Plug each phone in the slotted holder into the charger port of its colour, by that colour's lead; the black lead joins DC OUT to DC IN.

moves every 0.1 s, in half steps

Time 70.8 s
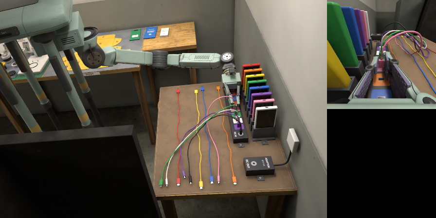C541 R550709486495527404400500505015e466694571

R502502500
hold
hold
hold
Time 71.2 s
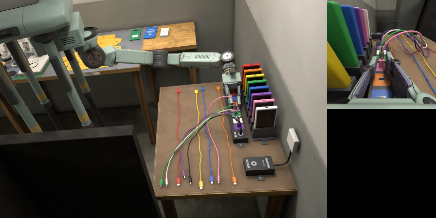C541 R550709486495529404400500505021e467693571

hold
hold
R497492524504500500500
R493482551510500499500
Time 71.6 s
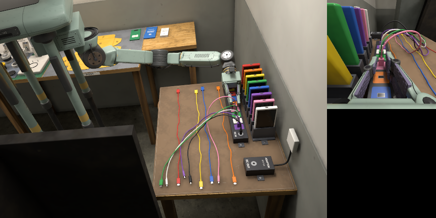C541 R550709489495531405400500505021e466693573

R489474564522500498500
R486476560534500498500
R485480552538500498500
R488486541538500498500
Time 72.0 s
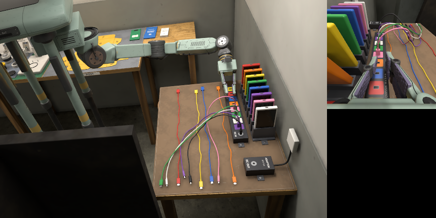C541 R547704501496552415400500505021e465685583

R490490535538502498500
R491490533540502498500
R491492533540500498500
R491492533538500498500
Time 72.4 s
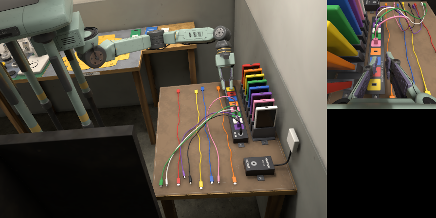C541 R545702508497574433400501505021e466672588

R491494533538500500500
R491496533538500500500
R491500533538502498500
R492504535538502498500
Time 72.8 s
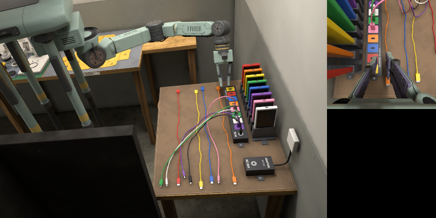C541 R543702515498590456400500506021e467661588

R490506535538500498500
R490506537540500498500
R490508537538500498500
R490510537538500498500
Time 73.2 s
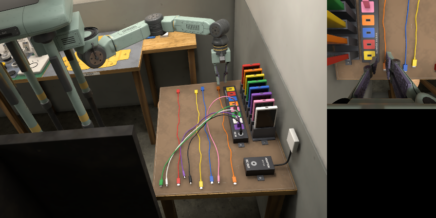C541 R541703523500598482400501505021e468652587

R490514539540500498500
R492514537538502498500
R492516535536502498500
R491514531530500499500
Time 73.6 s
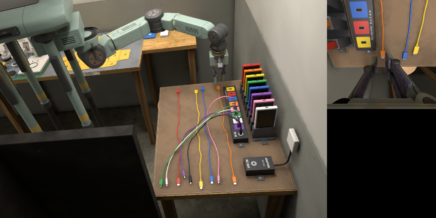C541 R539706531501600509400500507021e469646584

R494508521520500500500
hold
hold
hold
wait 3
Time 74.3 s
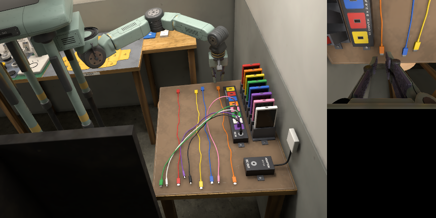C541 R539707533501599514400500507021e470644583

R499520492500498500500
R496540484500496500500
R497548486500496500500
R499542494
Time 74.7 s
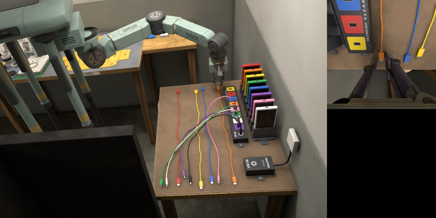C541 R538714530501599515400500504021e471647582

R500532498500498500500
R500524498
R500516500
R500508500
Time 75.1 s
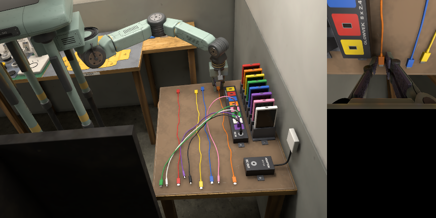C541 R538719530500599515400500504021e471650581

R494504501
R490502499
R491500495
R495502488
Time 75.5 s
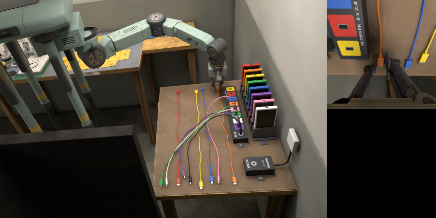C541 R537719530501599515400500504021e471650582

R499502488
R499502488
hold
hold
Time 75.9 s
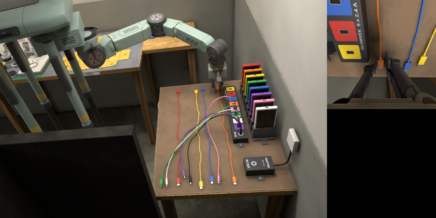C541 R536719528500599515400500504021e471650581

hold
R500502498500500500479
hold
hold
R502502500
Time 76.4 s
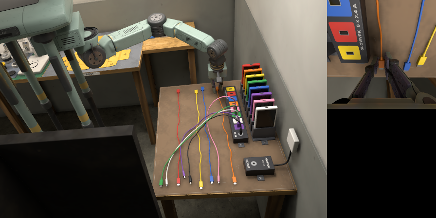C541 R536719528500599515400500504016e471650581

hold
hold
hold
hold
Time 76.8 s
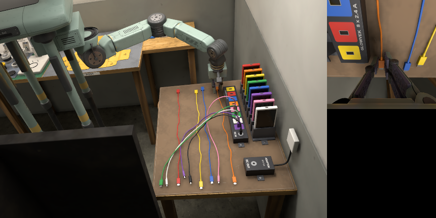C541 R536719528500599515400500504015e471650581

hold
hold
R502480496488500499500
R503458488476500500500e487504526
R504450481466500502500
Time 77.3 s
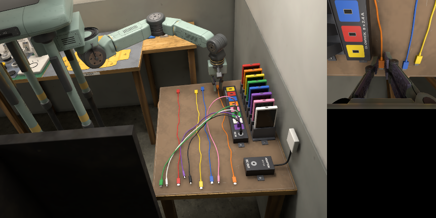C541 R537714526500600504400500504015e470650583

R503458476462500502500
R507470473460500502500
R509476471460500502500
R509480471460500502500
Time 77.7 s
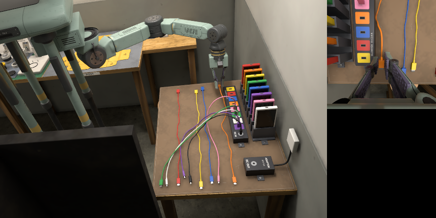C541 R538707520499597475400500504015e467655589

R509482469460500502500
R509484469460500500500
R509486469460500500500
R509484469458500502500
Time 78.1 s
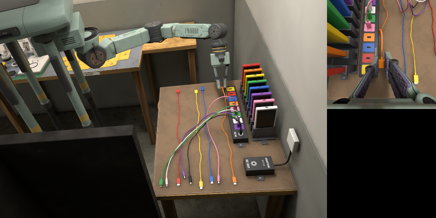C541 R540704514498586448400500504015e465663591

R509484471458500502500
R511486471460500502500
R511486471462500502500
R511488467460500502500
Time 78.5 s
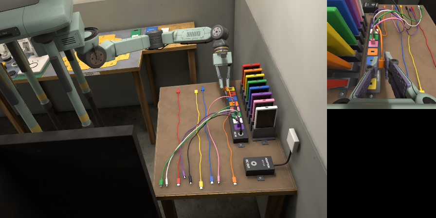C541 R542701508496568426400499504015e464674590

R511488469460500500500
R513490469458500500500
R515494470460500502500
R519506468460500502500
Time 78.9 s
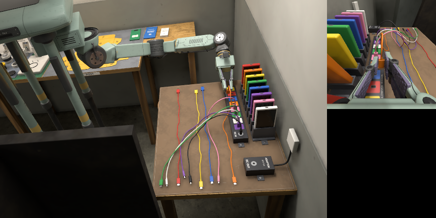C541 R545699501495543410400499505015e463685586

R523514467462500502500
R523524471468500501500
R520528478478500500500
R511524487488498499500
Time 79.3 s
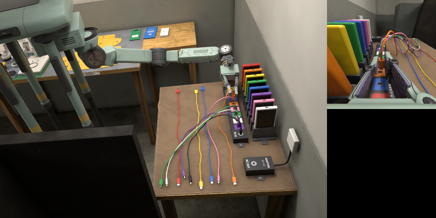C541 R550704495495523403400500505015e465693576

R505518493
R502510498
hold
hold
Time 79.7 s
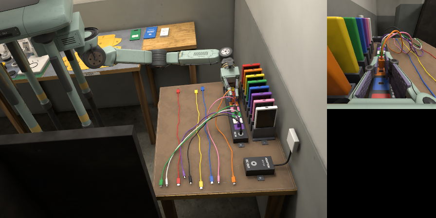C541 R550706495496523403400500504015e465694575

hold
hold
hold
hold
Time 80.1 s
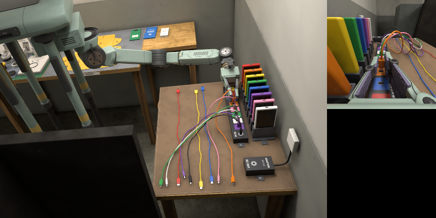C541 R550706495496523403400500504015e465694575

hold
R500502500
R502506502500502500500
R502508502
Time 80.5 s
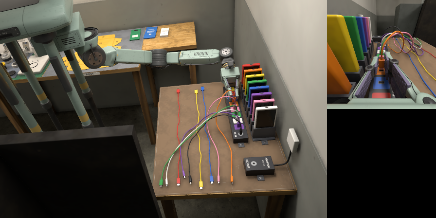C541 R550706495495523403400500505015e465694575

R500508500
R500508500
R500508500
R500508502502500500500
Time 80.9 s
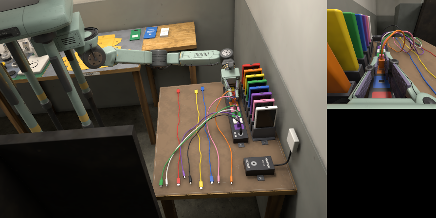C541 R550708495495523403400500505015e465694574

R500510504506500499500
R500512504510500501500
R500514504512498501500
R500518502510498501500
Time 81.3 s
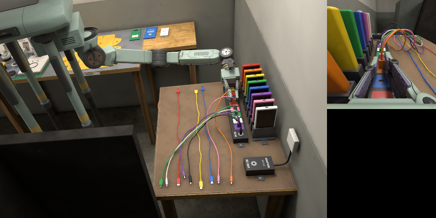C541 R550708495495527404400500505015e465694575

R500524502
R502526502
R502530502
R500528500
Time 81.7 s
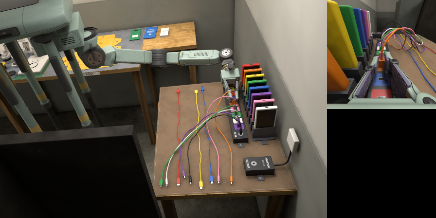C541 R550710495495527404400500505015e465694575

R500524500506500499500
hold
hold
R502512500506500501510
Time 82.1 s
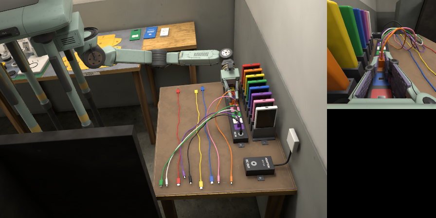C541 R550710495496527404400501505015e465694575

R500504500506500501506
R500496498
hold
hold
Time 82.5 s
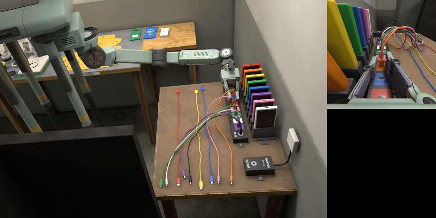C541 R550710495495529404400500505021e465694575

hold
hold
hold
R499490526504500500500
R495480551512500499500
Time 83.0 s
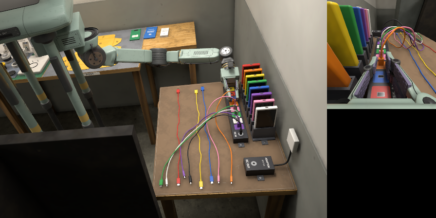C541 R550709499496531405400500505021e465693576

R484474562522500500500
R476476557532500499500
R473480547538500498500
R472484539540500498500
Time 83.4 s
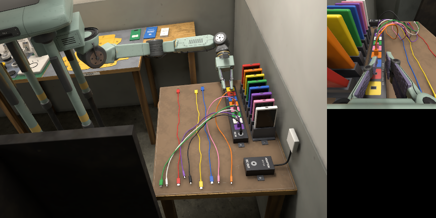C541 R545704510497552415400500504021e462685587

R473490531538500500500
R473492527538500500500
R472492525538500500500
R473492527538500500500
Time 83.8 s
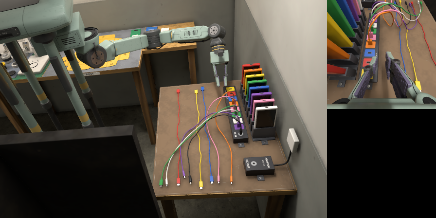C541 R539702516497574433400500503021e461675594

R471494529540502500500
R471496529540502498500
R469500529540500498500
R469502529538500500500
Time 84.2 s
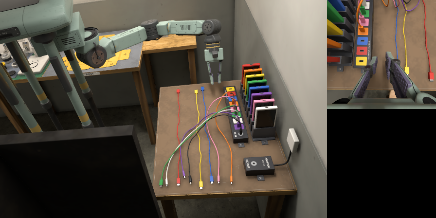C541 R533702522498590457400500503021e460663598

R469506529538500500500
R469506531540500500500
R467508532540500498500
R467510532538500498500
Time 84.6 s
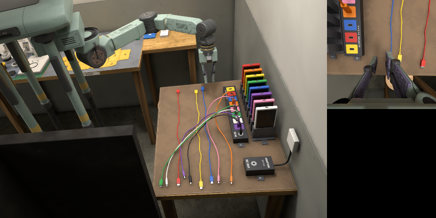C541 R526703528500599484400500503021e460653599

R467514532538498500500
R469514531538498500500
R471514527534500500500
R476512523528500499500
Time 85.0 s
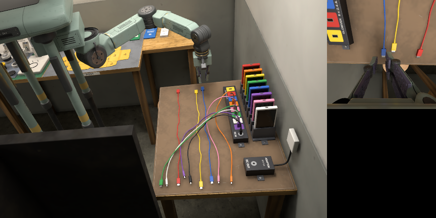C541 R520706535500600509400500502021e460645597

R485508514518500500500
hold
hold
R500500500
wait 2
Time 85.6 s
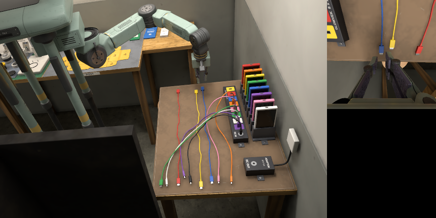C541 R518707536500599515400500503021e461643596

hold
R500518484500502500500
R499536470500504500500
R497546472
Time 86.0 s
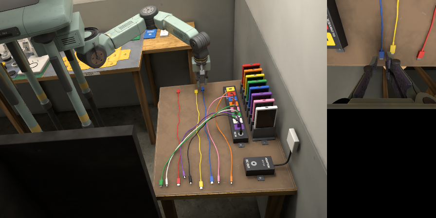C541 R518712532500599515400500504021e462645594

R498544482500502498500
R499534492
R500526498
R500518500
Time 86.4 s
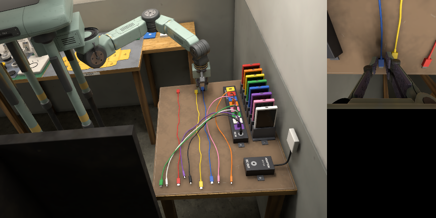C541 R518719531501599515400500505021e463649593

R500510500
R500504500
R500502500500500500479
hold
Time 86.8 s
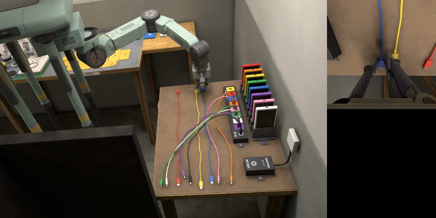C541 R518719531501599515400500505019e464649593

hold
hold
hold
hold
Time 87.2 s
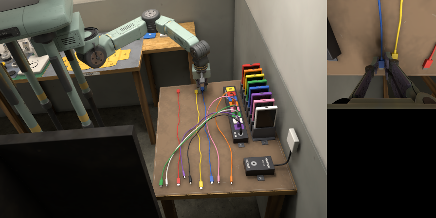C541 R518719531501599515400500505015e464649593

hold
hold
R504478496488500501500
R505458489476500500500
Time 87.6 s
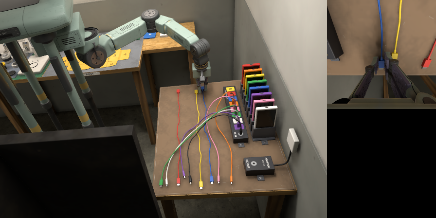C541 R519717530501600510400500505015e463649594

R510450485466500502500
R516458480462500502500
R526468477458500502500
R528476477458500502500
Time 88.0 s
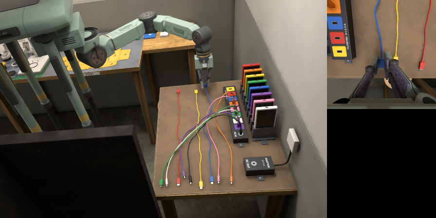C541 R523708526499598482400500505015e459653600

R532480477460500502500
R532484477460500502500
R532484477460500500500
R532484479460500500500
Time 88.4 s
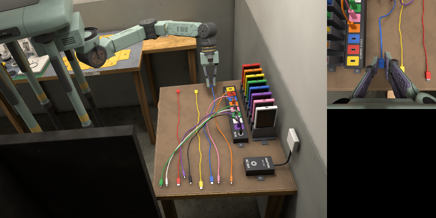C541 R529705521498589455400500505015e458662601

R532484479460500502500
R534484476460500502500
R534486476460500502500
R532486477460500500500
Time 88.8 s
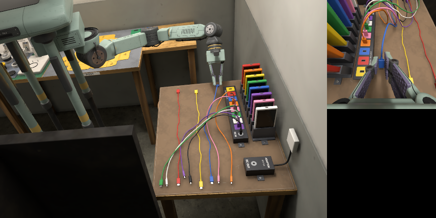C541 R536701516496572431400500505015e458672598

R532488477460498500500
R534488476460498502500
R532490477462500502500
R532494475460500502500
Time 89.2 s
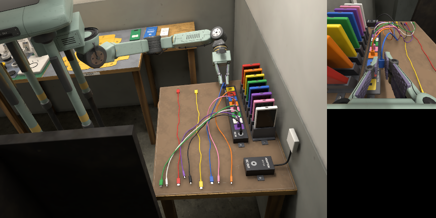C541 R543699511495549413400500505015e460682592

R533504472460500502500
R533514470462498502500
R529524473468498501500
R522528480478498500500
